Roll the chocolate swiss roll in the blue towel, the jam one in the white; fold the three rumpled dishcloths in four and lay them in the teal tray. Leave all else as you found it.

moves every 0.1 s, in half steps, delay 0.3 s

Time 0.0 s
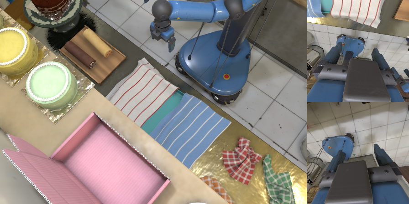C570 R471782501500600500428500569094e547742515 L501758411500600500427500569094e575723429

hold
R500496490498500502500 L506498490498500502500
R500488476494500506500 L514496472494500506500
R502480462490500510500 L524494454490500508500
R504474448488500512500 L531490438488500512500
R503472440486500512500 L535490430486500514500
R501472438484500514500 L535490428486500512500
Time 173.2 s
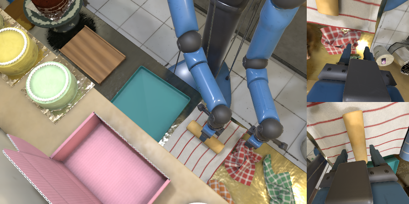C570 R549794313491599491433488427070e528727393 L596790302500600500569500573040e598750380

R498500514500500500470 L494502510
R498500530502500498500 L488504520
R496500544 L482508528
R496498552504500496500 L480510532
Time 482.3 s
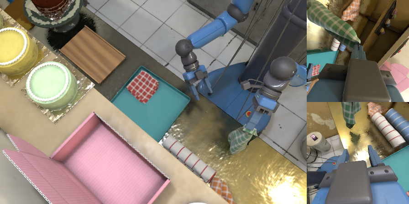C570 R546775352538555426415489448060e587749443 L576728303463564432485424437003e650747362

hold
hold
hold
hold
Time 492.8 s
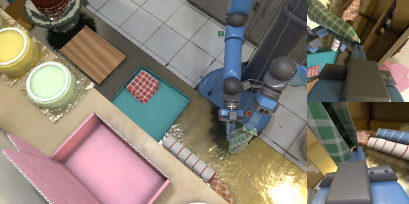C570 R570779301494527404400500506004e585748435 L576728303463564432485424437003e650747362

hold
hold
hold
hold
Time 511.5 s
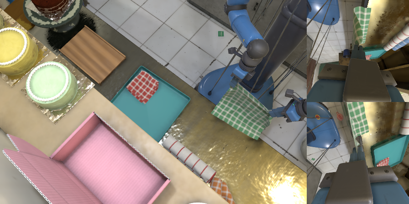C570 R578773364480596478434470431004e585748450 L616772329452587513433474430002e673745391

R504552500510500488500 L502552502510500488500
R500550500510500488500 L500552500510500488500
R498546498510500490500 L498546496510500490500
R498542496510500492500 L498540494508500492500
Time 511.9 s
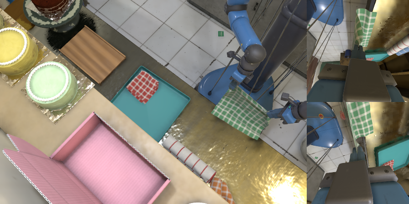C570 R580781364484597484433477430004e585748450 L616780330457588519432482429002e674745390

R496532496508500494500 L498532496506500492500
R496522498504500494500 L498522498504500494500
R498510498 L500510500
R500502500 L500502500
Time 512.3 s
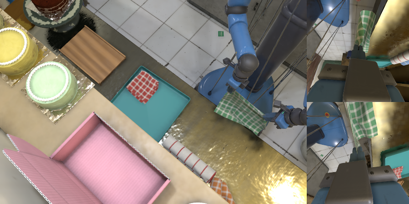C570 R579792364492599491431488428004e586748447 L616791329464590526431493428002e672746385

hold
hold
hold
hold
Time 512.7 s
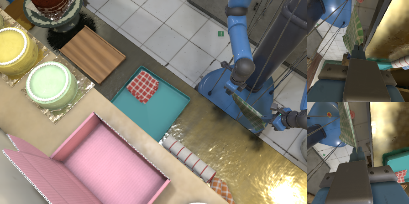C570 R579795363494600493431491428004e586748446 L615794329466590527431496428002e672747384

hold
hold
hold
hold
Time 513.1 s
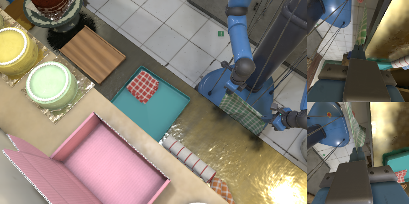C570 R579795363494600493431491428004e586748446 L615794329466590527431496428002e672747384

hold
hold
hold
hold
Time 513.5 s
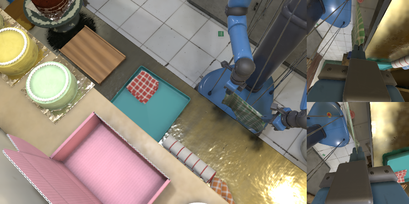C570 R579795363494600493431491428004e586748446 L615794329466590527431496428002e672747384

hold
hold
hold
hold
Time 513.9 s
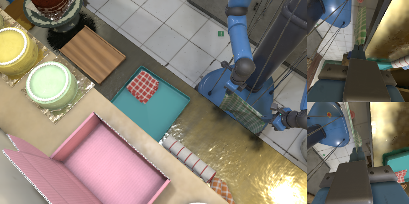C570 R579795363494600493431491428004e586748446 L615794329466590527431496428002e672747384

hold
hold
hold
hold
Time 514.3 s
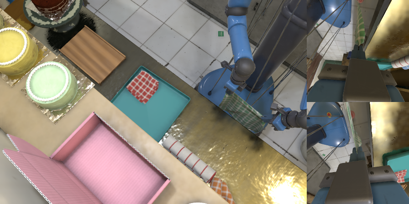C570 R579795363494600493431491428004e586748446 L615794329466590527431496428002e672747384

hold
hold
hold
hold
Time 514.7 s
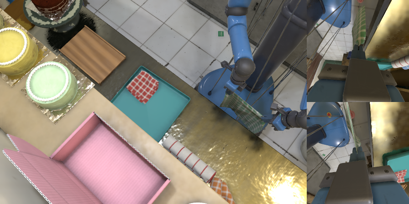C570 R579795363494600493431491428004e586748446 L615794329466590527431496428002e672747384

hold
hold
hold
hold
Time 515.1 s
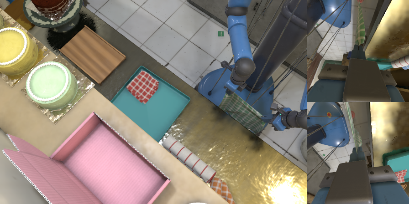C570 R579795363494600493431491428004e586748446 L615794329466590527431496428002e672747384

hold
hold
hold
hold
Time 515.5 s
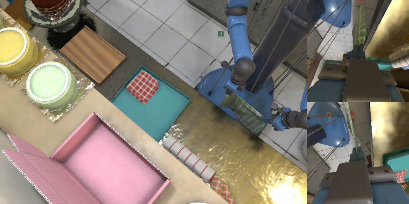C570 R579795363494600493431491428004e586748446 L615794329466590527431496428002e672747384

hold
hold
hold
hold
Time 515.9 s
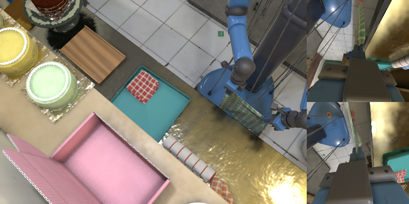C570 R579795363494600493431491428004e586748446 L615794329466590527431496428002e672747384

hold
hold
hold
hold
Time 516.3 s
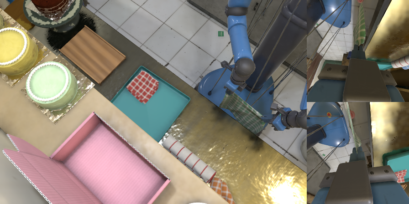C570 R579795363494600493431491428004e586748446 L615794329466590527431496428002e672747384

hold
hold
R494510494502500500500 L496510494502500498500
R488522488504500498500 L488522486504500496500
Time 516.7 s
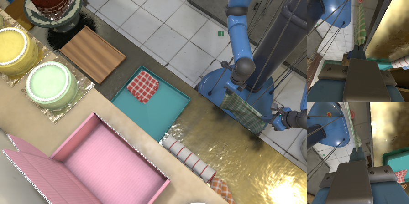C570 R579795363494600493431491428004e586748446 L615794329466590527431496428002e672747384

R480528480504500496500 L480528478
R474530474 L476528472502500498500
R472522468502500498500 L472522470502500498500
R470514468 L470514466
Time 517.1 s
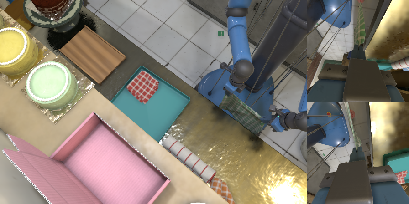C570 R578797362495600495431493428004e586749444 L614796328467590529431498428002e671747381

R466508466 L468508464
R464506462 L464506462
R464502462 L464504462
R464500462 L464500462
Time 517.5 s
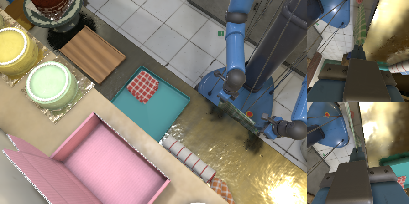C570 R572802355497600496431495428004e585748437 L608801321468590530431500428002e666748373

R464498462 L466498462
R464496462 L466496462
R464494464 L466494462
R464494464 L466494462
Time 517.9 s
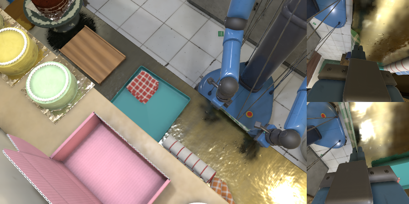C570 R564803347497600496431495428004e582747427 L600802313468590530431500428002e661748363

R464492462 L466494464
R466492462 L466492464
R466490464500500502500 L466490462
R466488464 L466488462
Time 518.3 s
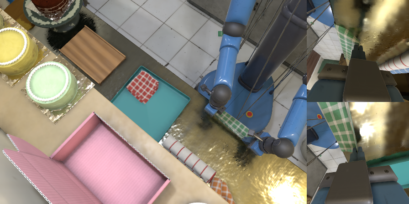C570 R556803339497600496431495428004e579745418 L592801305468590530431500428002e654747354

R466484464498500502500 L466484464
R466482466 L466482464498500502500
R466482466498500502500 L468482464496500502500
R466480464496500504500 L468480466496498502500
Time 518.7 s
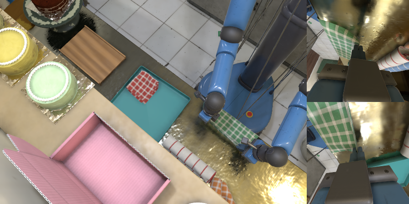C570 R548801331496600496431495428004e575742409 L584799296468590530431500428002e648744345

R466478464496500504500 L468478464496498504500
R468478466496500502500 L468478464
R468478466496500504500 L468478466496500502500
R468476466496500504500 L468476466496500504500
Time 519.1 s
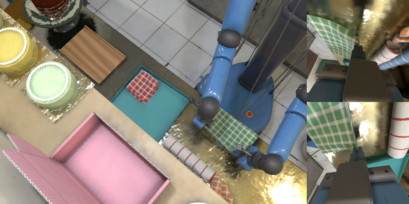C570 R540797323495600494431492428004e571738401 L577795289467590528431497428002e642741337

R468474466494500504500 L468476466494500506500
R468474466494500506500 L470474466494500506500
R470476470494500506500 L472474470494500504500
R474476474494500506500 L474476472494500504500
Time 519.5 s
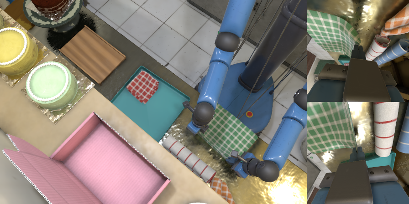C570 R533792315492599492431489428004e567733394 L569791281464590526431494428002e637736331

R480480480 L480482478496500504500
R488488486498500502500 L488488486496500502500
R494492492498500502500 L494492492
L498496498
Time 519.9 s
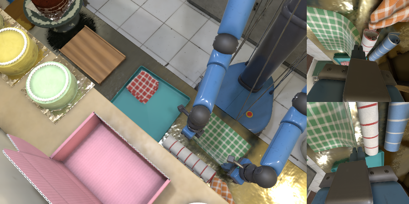C570 R526787308488598487432483429004e564729390 L563785274461589522432488428002e633732326

hold
hold
hold
hold
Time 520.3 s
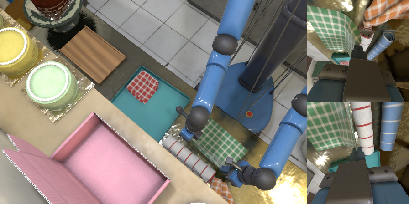C570 R525785306487598486432481429004e563727388 L561784272460589521432486428002e632731324

hold
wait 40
R506502510500502500500 L504502506502502502500
R512506518500504500500 L510508512502504506500
R520510526498504502500 L516512520504504508500
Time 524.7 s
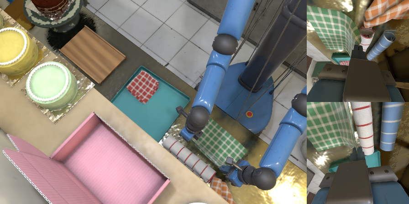C570 R525785306487598486432481429004e563727388 L561784272460589521432486428002e632731324

R524510532498504504500 L518512526504506510500
R526512534496504504500 L522512526504506510500
R528512532496502504500 L524512526506506512500
R528512530496500504500 L526512528506504516500
